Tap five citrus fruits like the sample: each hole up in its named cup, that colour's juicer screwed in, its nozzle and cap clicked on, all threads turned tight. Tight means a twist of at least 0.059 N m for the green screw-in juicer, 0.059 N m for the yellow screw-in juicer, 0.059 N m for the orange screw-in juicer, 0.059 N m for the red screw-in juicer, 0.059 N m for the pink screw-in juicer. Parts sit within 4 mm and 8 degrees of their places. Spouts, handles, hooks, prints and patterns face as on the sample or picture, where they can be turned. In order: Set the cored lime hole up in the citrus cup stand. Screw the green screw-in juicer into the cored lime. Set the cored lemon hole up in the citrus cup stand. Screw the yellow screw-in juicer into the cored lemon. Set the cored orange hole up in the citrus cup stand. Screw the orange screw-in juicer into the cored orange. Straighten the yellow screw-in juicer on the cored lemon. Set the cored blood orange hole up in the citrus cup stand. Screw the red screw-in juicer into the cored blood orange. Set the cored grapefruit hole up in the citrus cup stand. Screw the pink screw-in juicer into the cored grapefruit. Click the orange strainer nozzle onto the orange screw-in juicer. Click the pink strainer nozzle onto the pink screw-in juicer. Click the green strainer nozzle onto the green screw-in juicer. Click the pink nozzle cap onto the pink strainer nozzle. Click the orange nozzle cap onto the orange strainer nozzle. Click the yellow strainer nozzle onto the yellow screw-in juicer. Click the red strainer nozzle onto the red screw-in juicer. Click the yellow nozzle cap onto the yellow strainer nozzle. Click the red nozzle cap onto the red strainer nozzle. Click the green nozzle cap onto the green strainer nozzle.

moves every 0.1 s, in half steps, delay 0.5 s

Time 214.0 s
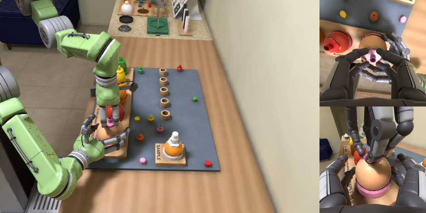C541 R467664409541510590591500458116t518434647i518566647m482551649r482450650e394618399 L467656410500600500518500402016t519515645i518483645m482485645r482516645e418610467

L499494502t500512502i500489502m500488502r500510502
Lt500507501i500493501m500492501r500508501
L499496502500496500500t500502500i500497500r500504500
L496498502500478500500m500499500r500501500
L496498502500458500500
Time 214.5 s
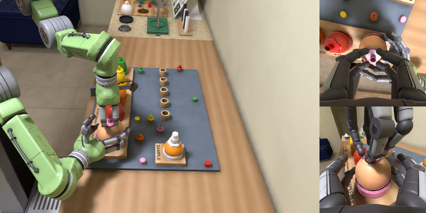C541 R467664409541510591591500459116t518434647i518566647m482551649r482450650e394618399 L467655410500600500518500402015t518515645i518484645m482485645r482517645e418610467

L496500502500434500500
L499498502500416500500
L499498502500406500500
L499498502500406500500
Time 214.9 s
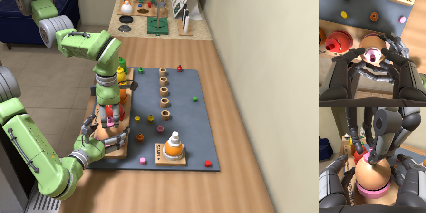C541 R467664409541510591591500459116t518434647i518566647m482551649r482450649e394618399 L467655410500600500519500402036t518526647i518474647m482474646r482526647e418610467

L498498503500406500500
L499498502498404499500
L499498502500404500500
L496498502500406500500
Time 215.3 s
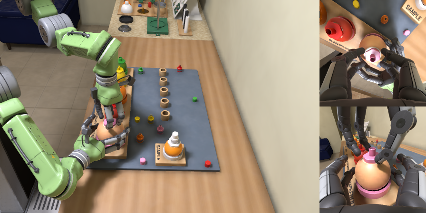C541 R467664409541510591591500459116t518434647i518566647m482551649r482449649e394618399 L467655410500600500559500419036t518526646i518474647m482474646r482526647e418608468

L497498501499406502500
L498500503500408500500
L498500503500420500500
L496500502500438500500
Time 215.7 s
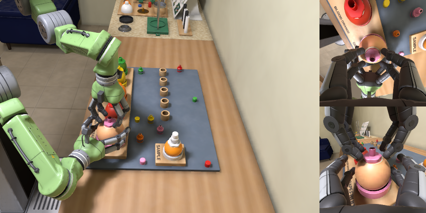C541 R467664409541510591591500459116t518434647i518566647m482551649r482449649e394618399 L467655410500600500594500466036t518526646i518474647m482474646r482526647e418605468

L499498502500464500500
hold
hold
hold
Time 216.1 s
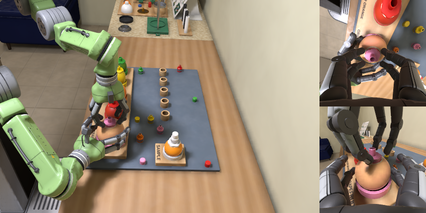C541 R467664409541510591591500459116t518434647i518566647m482551649r482449649e394618399 L467655410500600500592500540036t518526646i518474647m482474646r482526647e417602468

L497496501t500497500i500503500m500502500r500497500
Lt500492500i500508500m500508500r500491500
Lt500488500i500512500m500511500r500488500
L498498503t500489500i500511500m500511500r500489500
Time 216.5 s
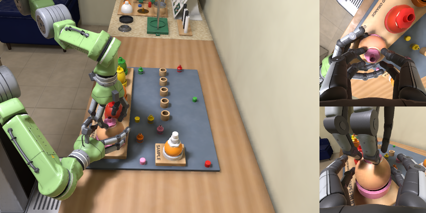C541 R467664409541510591591500459116t518434647i518566647m482551649r482449649e394618399 L467655410500600500576500565036t518526646i518474647m482474646r482526647e417601468

Lt500498499i500504499m500503499r500496499
L498498503500504500500t500495498i500509497m500508497r500491497
L498500503500522500500t500492496i500515493m500514494r500485493
L499502502498544499500t500489496i500518492m500516493r500482492
L498504503498570499500t500493497
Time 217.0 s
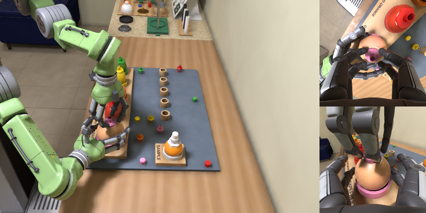C541 R467664409541510591591500459116t518434647i518566647m482551649r482449649e394618399 L467655410500600500576500565022t518519647i518480647m482480646r482519647e417601468

L498504503500590500500m500511495
L498504503500600500500m500503500
L499504502500602500500m500500501
L496506502500602500500
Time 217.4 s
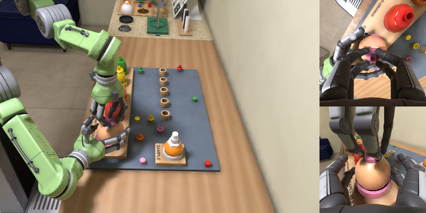C541 R467664409541510591591500459116t518434647i518566647m482551649r482449649e394618399 L467655410500600500580500560010t518511645i518485646m482486645r482516647e417601468

L494506501500602500500
R499500504500498500500 L494508501500602500500
L493508500500604500500i500513494
L492508502500602500500
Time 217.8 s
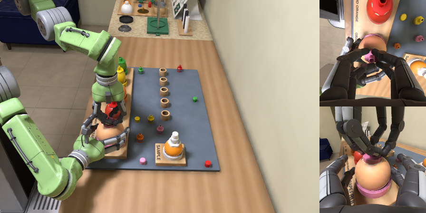C541 R467664409541510591591500459116t518434647i518566647m482550649r482449649e394618399 L467655410500600499600500506003t518504642i518485646m482500640r482516647e417603468

L493508503500600500500
L492508504500586500500
L492508504500568500500
L494508506502540501500
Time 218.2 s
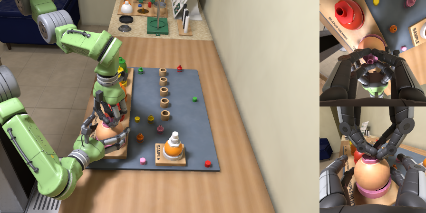C541 R467664409541510591591500459116t518434647i518566647m482549649r482448649e394618399 L468655410500600500579500439000t518504642i518488645m482502639r482515646e418606468

L494508506
L494508506502504501500
hold
Lt500501500m500496502
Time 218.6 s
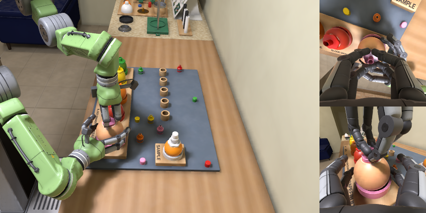C541 R467664409541510591591500459116t518434647i518566647m482549649r482447649e394618400 L468655410500600499530499405001t518504642i518487645m482503638r482515646e418608468

L495502504t500507502i500505497m500490504r500491496
L497496501t500517504i500492501m500477507r500505500
L497494501t500523505i500483502m500469508r500515502
L497492501t500519503i500482501m500469507r500517502
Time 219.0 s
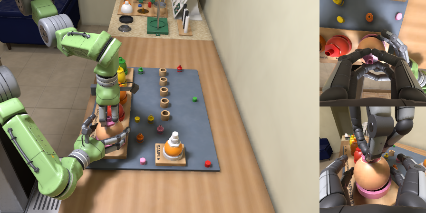C541 R467664409541510591591500459116t518434647i518566647m482549649r482447649e394618400 L468655410500600499507499400000t518504642i518489645m482503639r482514645e418609467

L496492502i500483501m500474503
L496490502i500493500m500491501
L498492503i500499500m500499500
hold
Lm500503500
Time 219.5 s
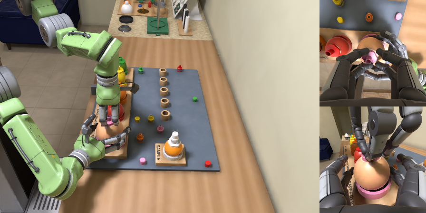C541 R467664409541510591591500459116t518434647i518566647m482549649r482447649e394618399 L468655409500600499506499400020t518519645i518482646m482488643r482518645e418608467

Li500501500
Rm500507500r500495500
Rm500509499r500493499
Rm500511498r500492499
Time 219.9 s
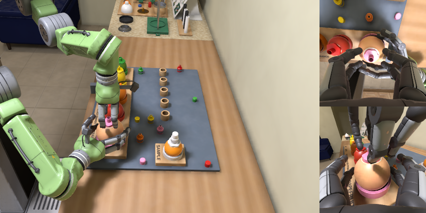C541 R467664409540510591591500459116t518434647i518566647m482549649r482448649e394618399 L468653409500600500506500400045t518530647i518468646m482467647r482530647e418607467

Rm500510498r500492499
Rm500508499r500492499
Rm500506499r500494499
Rr500497498
hold
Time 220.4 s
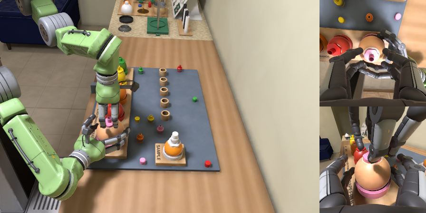C541 R467664409540510591591500459116t518434647i518566647m482554649r482445649e394618399 L468653409500600500506500400044t518530647i518470646m482470647r482530647e419607467

Rr500499499
hold
hold
R496496502
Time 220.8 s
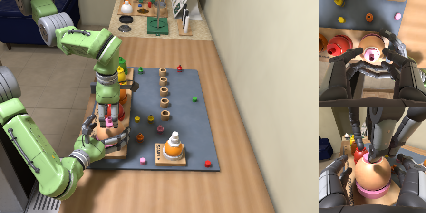C541 R467664409540510591591500459116t518434647i518566647m482564647r482436648e394618399 L468653409500600500506500400044t518530647i518470646m482470647r482530647e419607467

R496494499 L497494501
R489492481 L499474502
R479490460 L499454502500498500500
R475488443497498498500 L505456503499480502500
R478486438493492496500 L512470503498458503500
R500482450483482486500 L520486506497440505500
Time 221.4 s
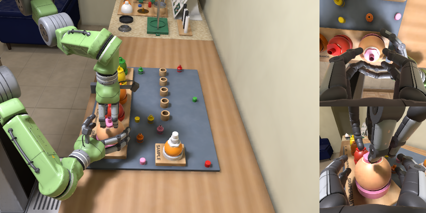C541 R467664409540510591591500459116t518434647i518566647m482566647r482434647e394618399 L468653409500600500506500400044t518530647i518470646m482470647r482530647e419607467

R522480467471470479500 L524498506497428505500
R534480477463464473500 L526502508497424505500
R536480478462462470500 L526500508497424505500
R534478477462462470500 L523500508495424504500
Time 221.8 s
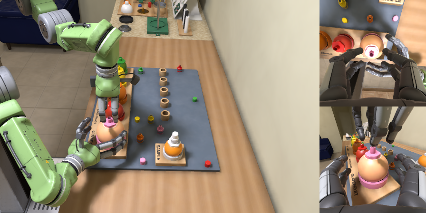C541 R464663403541510591591500459116t518434647i518566647m482566647r482434647e395617396 L468647409500600500508500400044t518530647i518470646m482470647r482530647e419604466

R534476477464464471500 L522500507495426504500
R533476479463464473500 L522502507495426504500
R532478480463464473500 L524498506494426501500
R533478479462464470500 L523500508494424501500
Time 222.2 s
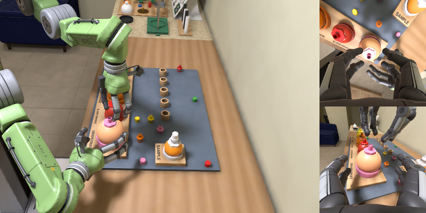C541 R466659393526522594596481478116t518434647i518566647m482566647r482434647e404612387 L473645410497600497556499417044t518530647i518470646m482470647r482530647e423600467

R532478480462464470500 L523500508493424500500
R532478480462464470500 L522500507493426500500
R532476480463464473500 L522500507494426498500
R532478480463464473500 L522502507494426498500
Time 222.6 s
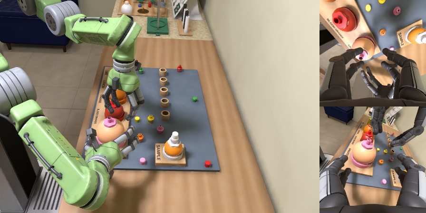C541 R473656388508543590591460512116t518434647i518566647m482566647r482434647e414607382 L479646411497600492591499458044t518530647i518470646m482470647r482530647e425597468

R532478480464464471500 L523500505494426498500
R529480481464464471500 L521502504495430497500
R529478481462464470500e510484518 L518506505496434495500e499516497
R531478482462464470500 L516524505495442497500
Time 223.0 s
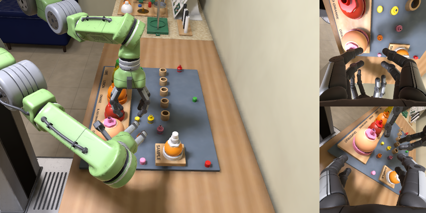C541 R480653384498563578576450542116t518434647i518566647m482566647r482434647e421602382 L484646412502599487600499505044t518530647i518470646m482470647r482530647e425597471

R531480482462464470500e504494519 L514540504495448497500
R528482483464464471500 L509556504497462498500
R529480481464464471500 L505562503499478497500
R528480480462462470500 L501560503
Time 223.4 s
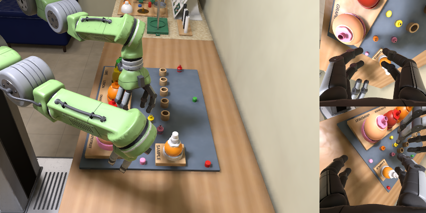C541 R487649378495583555547453575116t518434647i518566647m482566647r482434647e425601384 L490647413511599486580500560044t518530647i518470646m482470647r482530647e425597471

R526482481463464473500 L497544501498498499500
R523484484468470476500 L496524502
R517486489476476482500
R509492494486486488500
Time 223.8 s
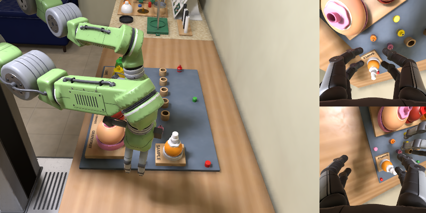C541 R495645373502595531516469594116t518434647i518566647m482566647r482434647e425600388 L493654413517598489553500585044t518530647i518470646m482470647r482530647e425601471

hold
hold
hold
hold
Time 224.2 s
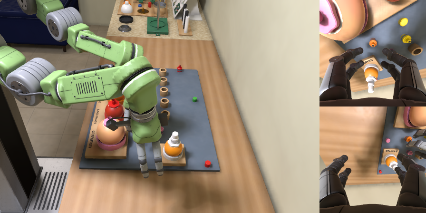C541 R500643368514598510490491599116t518434647i518566647m482566647r482434647e424607392 L494664413518598490549500587044t518530647i518470646m482470647r482530647e424604471

hold
L502514501t500495500i500505500m500505500r500495500
L506530499i500510500
L506536499t500495500i500505500m500505500r500495500
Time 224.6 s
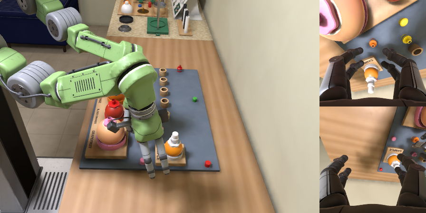C541 R503641367521598504481500598116t518434647i518566647m482566647r482434647e424610393 L494664413518598489549500587044t518530647i518470646m482470647r482530647e424604471

L507532497501498498500t500495500i500505500m500505500r500495500
L504530498t500495500i500504500m500505500r500495500
L501522498t500499500i500502500m500502500r500499500
L499512502t500495499i500508498m500507498r500493498
Lt500499500i500501500m500502500r500498500
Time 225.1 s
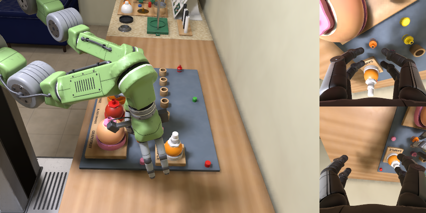C541 R503641367521598504482500598116t518434647i518566647m482566647r482434647e424610393 L494668413518598490549500587036t518526647i518474647m482473647r482527647e425605471

L499498502t500496499i500505499m500506499r500494499
Lt500501501i500498501m500499501r500501501
hold
hold
